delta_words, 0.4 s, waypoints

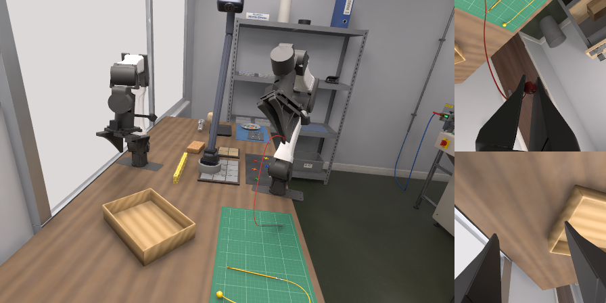R -293 360 798, -5 99 -15, 95 1 -30, 75. L 173 211 626, -18 67 -72, 56 -53 -64, 12. Camera 511, 3 38 92, 100 -9 0

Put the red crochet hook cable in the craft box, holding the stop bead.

L left 5 up 86 away 11 tipnear 17 cw 8 tipright 8 close 3
